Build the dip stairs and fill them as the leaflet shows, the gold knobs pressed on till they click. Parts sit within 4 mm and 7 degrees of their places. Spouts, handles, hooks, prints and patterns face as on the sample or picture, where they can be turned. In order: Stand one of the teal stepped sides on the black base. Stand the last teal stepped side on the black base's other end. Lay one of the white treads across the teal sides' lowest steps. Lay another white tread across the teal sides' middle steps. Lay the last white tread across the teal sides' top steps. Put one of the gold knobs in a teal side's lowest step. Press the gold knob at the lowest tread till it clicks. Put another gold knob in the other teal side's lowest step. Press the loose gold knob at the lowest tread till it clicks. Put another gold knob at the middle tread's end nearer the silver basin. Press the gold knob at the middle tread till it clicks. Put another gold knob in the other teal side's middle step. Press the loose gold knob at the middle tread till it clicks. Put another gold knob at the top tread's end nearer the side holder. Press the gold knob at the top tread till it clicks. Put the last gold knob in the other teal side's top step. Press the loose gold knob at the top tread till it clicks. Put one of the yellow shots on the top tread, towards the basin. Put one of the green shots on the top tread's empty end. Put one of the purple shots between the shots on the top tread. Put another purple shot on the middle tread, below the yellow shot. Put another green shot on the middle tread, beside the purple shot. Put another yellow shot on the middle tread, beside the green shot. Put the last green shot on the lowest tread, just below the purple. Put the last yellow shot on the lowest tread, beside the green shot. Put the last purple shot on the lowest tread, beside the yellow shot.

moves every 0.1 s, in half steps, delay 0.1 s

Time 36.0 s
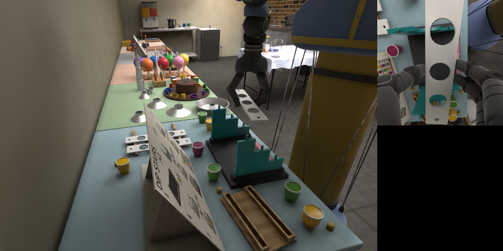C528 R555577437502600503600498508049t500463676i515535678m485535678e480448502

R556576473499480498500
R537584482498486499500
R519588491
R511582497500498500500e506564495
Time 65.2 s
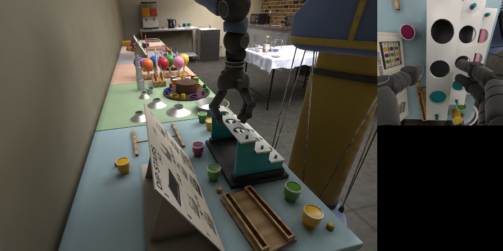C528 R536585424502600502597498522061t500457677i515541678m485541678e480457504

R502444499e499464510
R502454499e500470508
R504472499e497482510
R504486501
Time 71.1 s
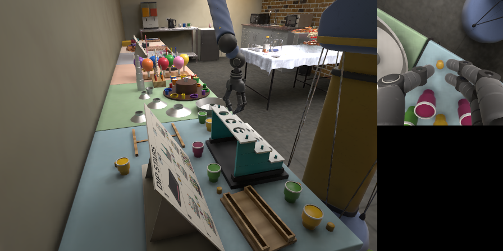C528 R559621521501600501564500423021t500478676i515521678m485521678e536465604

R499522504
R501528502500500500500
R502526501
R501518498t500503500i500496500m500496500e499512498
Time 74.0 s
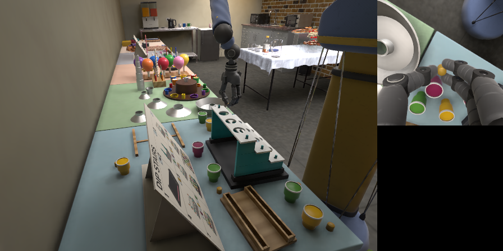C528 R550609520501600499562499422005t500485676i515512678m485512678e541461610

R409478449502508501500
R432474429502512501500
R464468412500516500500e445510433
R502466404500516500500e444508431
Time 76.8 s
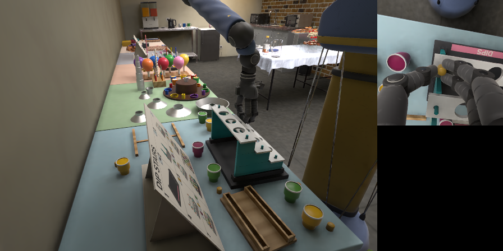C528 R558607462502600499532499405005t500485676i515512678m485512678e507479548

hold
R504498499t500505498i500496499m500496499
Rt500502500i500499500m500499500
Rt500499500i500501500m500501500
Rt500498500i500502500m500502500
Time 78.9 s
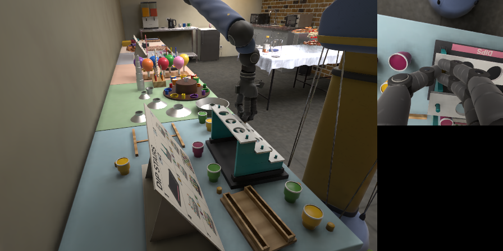C528 R558606462501600499532498405000t500491676i515504676m485504676e507477549

R501536502
hold
hold
R501524502
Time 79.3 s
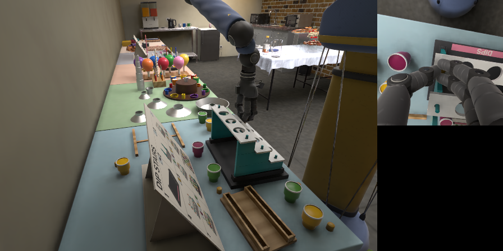C528 R558606462502600498532498405000t500490676i515504676m485504676e507478549

R503508503
R504484501
R505456497t500504499
R510428482t500499499i500502500m500502500e490462493
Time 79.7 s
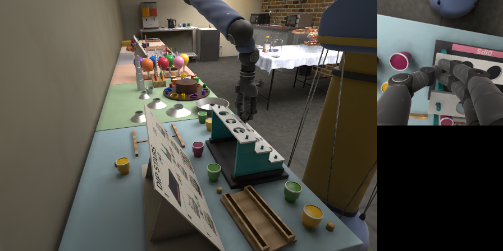C528 R558604462502600499532498405000t500492676i515505677m485505677e507477549

R517416463499502502500t500491500i500510500m500510500e483456466
R524442434502504501500t500487501i500515501m500515501
R530474409502506501500t500488501m500513501
R534502395502506501500
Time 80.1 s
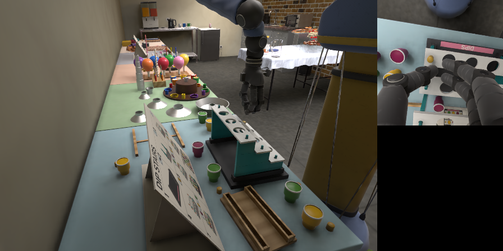C528 R561591452501600499530498405011t500482676i515515678m485515678e504471540

R534512393500506500500e487504364
R536516396500508500500e490486359
R533514397500508500500e499494370
R534514400500506500500e507512387
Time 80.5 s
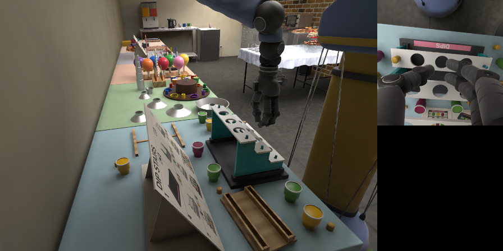C528 R567594430501600500525499403020t500478677i515520678m485520678e500471510

R535514398498506499500e516520392
R536516396498506499500e517514394
R536516396500506500500e521490383
R533516397499508502500e527488383
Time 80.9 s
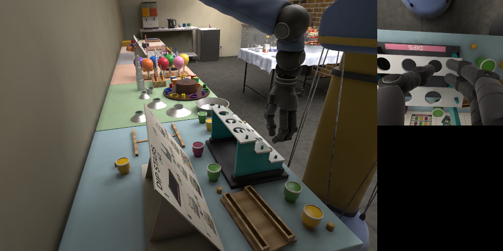C528 R575597409502600500520500402020t500478677i515520678m485520678e503474484

R534514395499508502500e529500398
R535516398498506499500e533516412
R533514399498506499500
R534514402500506500500
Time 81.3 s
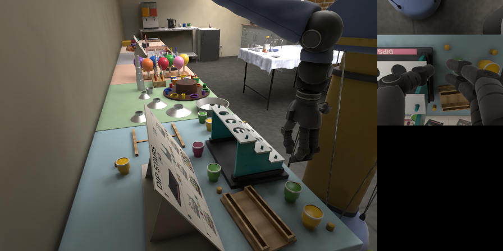C528 R581601387501600500515500401020t500478677i515520678m485520678e510473459

R535514398499506502500
R534514395498506501500e548520416
R533518397498508501500e549518421
R531528405498508501500e551524428
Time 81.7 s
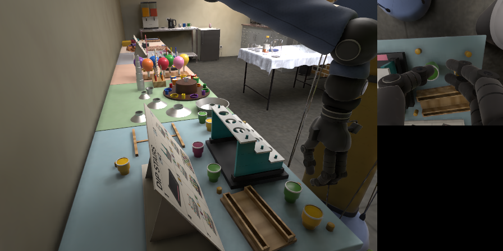C528 R587605365501600501510501401020t500478677i515520678m485520678e520477441

R530540413499508502500
R523554436
R516564461
R507556483
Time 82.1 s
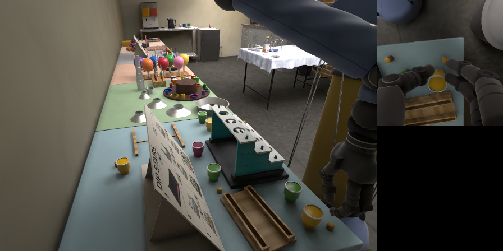C528 R593614349501600501506501400020t500478677i515520678m485520678e531484426

R501536496
R502516501
R502504501498500499500
hold
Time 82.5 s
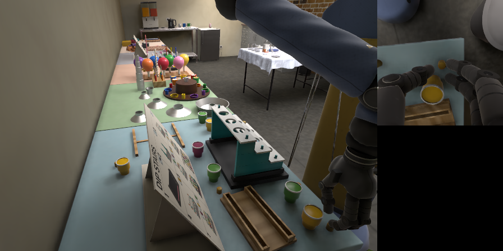C528 R593621347500600501506501400020t500478677i515520678m485520678e534490425

hold
R502504499
R502512501e503504497
R502524501
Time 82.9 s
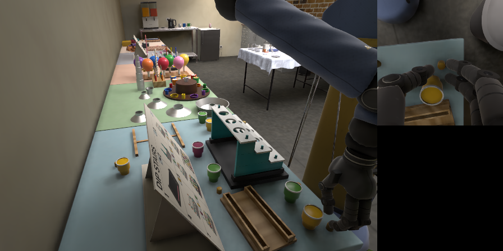C528 R593622347501600500506500400020t500478677i515520678m485520678e534490425

R502528501
R502526501
R502518501t500504500i500495500m500495500
R502508501t500505500i500494500
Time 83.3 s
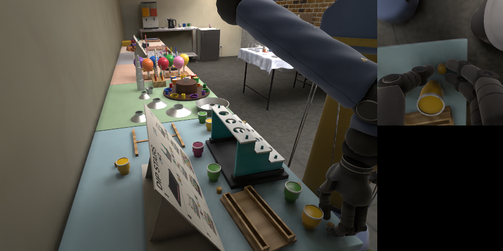C528 R593628347501600500506500400020t500478677i515520678m485520678e535493425

R502502499t500505500m500494500
R502500499t500505500i500494500m500494500
Rt500505500i500494500m500494500
Rt500499500i500498500m500498500
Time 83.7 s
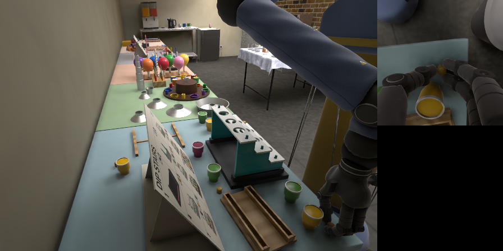C528 R593629347501600500506500400008t500484677i515514679m485514679e535494425

Rt500502498i500498498m500498498
Rt500506497i500496497m500496497
Rt500509496i500495497m500495497
R502496501t500508497
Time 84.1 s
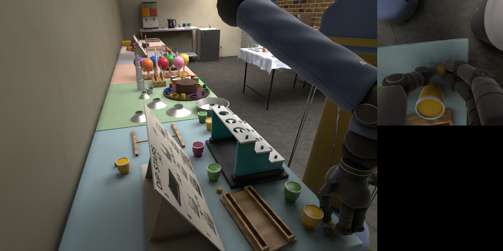C528 R593629347501600500506500400006t500484676i515512678m485512678e535494425

R504486501
R502470501
R501446504
R497424511i500495498e476452510
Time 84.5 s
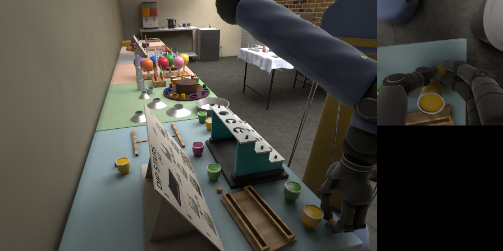C528 R593625347501600500506500400005t500485676i515512678m485512677e535493425

R492410527500498500500e467440519
R485408543500496500500e459438533
R478420565502494501500
R471436581502492501500
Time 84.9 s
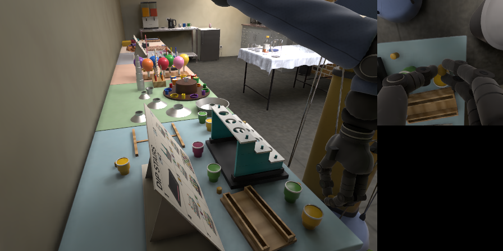C528 R590607354500600499508499400005t500485676i515512678m485512677e527481430

R465454590502492501500
R463470595502492499500e450476581
R464478600504492499500e451476586
R463480602504492501500e454478589
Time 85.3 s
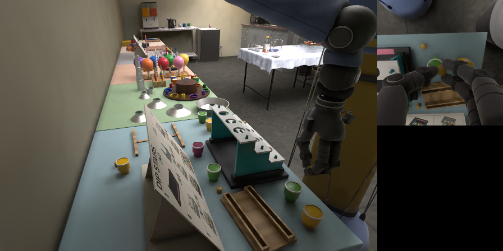C528 R582598373500600500514499401005t500485676i515512678m485512677e516473445

R463482602502490501500e460482592
R464486598502490501500e461480595
R471508581
R478534560502496501500
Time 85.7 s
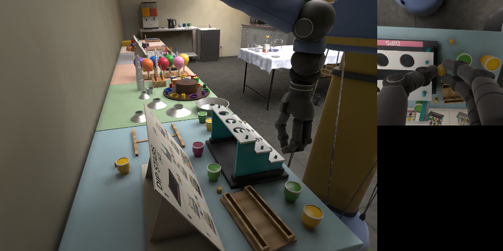C528 R574595394500600500520500402005t500485676i515512678m485512677e508469464

R490542534
R497530511502498501500
R502516501
R504504499
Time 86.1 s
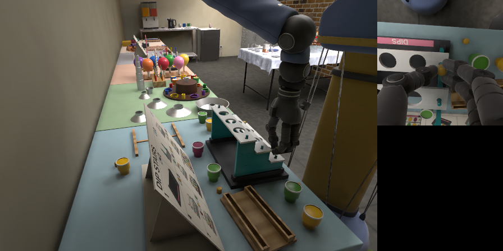C528 R572603401500600501522501402005t500485676i515512678m485512677e506473472

hold
hold
R501502502
R501506502
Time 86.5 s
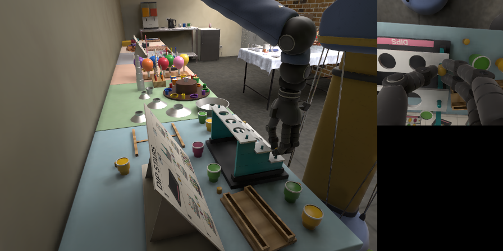C528 R572603401500600501522501402005t500485676i515512678m485512677e506473472

R504508501
R502508499
R502512499
R502512501
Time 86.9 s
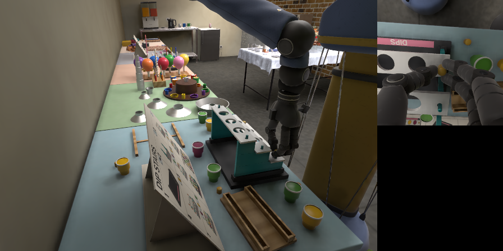C528 R572606401500600501522501402005t500485676i515512678m485512677e506475472

R504508501
hold
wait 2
R502498499t500503499i500497499m500498499
Rt500500501i500499500m500499500
